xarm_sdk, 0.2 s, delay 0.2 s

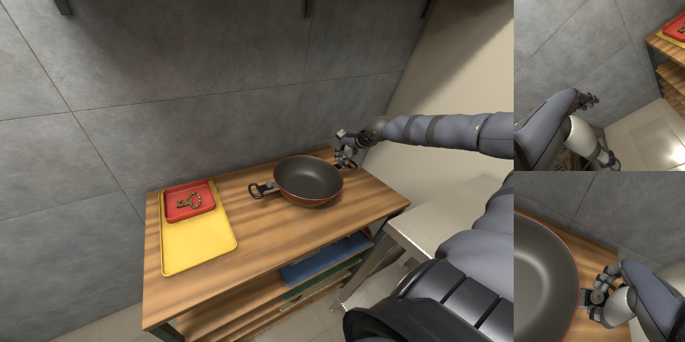R 503 -610 93, 0 0 -100, 90 -43 0, 30, tips 15 24 124, 24 69 125, 6 69 125, -10 41 64, -21 39 59. L 352 447 256, 0 -1 -100, -100 0 0, 96, tips 15 12 123, 21 -106 124, 4 -106 125, -13 -107 122, -28 -104 102. Base. Head -27 39. Camera 127 -38 528, 69 -35 -63, -45 -89 0
right.set_servo_cartesian([502.8, -609.8, 93.1, -179.9, -0.1, 64.7])
right.set_gripper_position(270)
right.move_thumb(15.1, 23.9, 124.1)
right.move_index(23.8, 69.3, 125.3)
right.move_middle(6.3, 69.4, 125.2)
right.move_ring(-10.2, 40.9, 64.2)
right.move_little(-21.4, 38.9, 58.7)
left.set_servo_cartesian([352.3, 447.2, 256.1, 179.8, -0.3, -90.1])
left.set_gripper_position(850)
left.move_thumb(15.0, 12.0, 123.1)
left.move_index(21.1, -105.7, 124.2)
left.move_middle(4.0, -106.2, 125.3)
left.move_ring(-12.6, -106.9, 121.5)
left.move_little(-28.2, -104.4, 102.2)
base.move(0.0, 0.0, 0.0)
head.move(-26.9, 39.0)

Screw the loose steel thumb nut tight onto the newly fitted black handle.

right.set_servo_cartesian([502.5, -611.2, 92.8, -179.8, 0.1, 95.0])
right.set_gripper_position(273)
right.move_thumb(15.5, 24.3, 124.2)
right.move_index(23.7, 69.4, 125.3)
right.move_middle(6.3, 69.5, 125.1)
right.move_ring(-10.2, 40.4, 66.0)
right.move_little(-21.1, 39.0, 58.8)
left.set_servo_cartesian([352.2, 446.8, 256.4, 179.9, -0.3, -90.1])
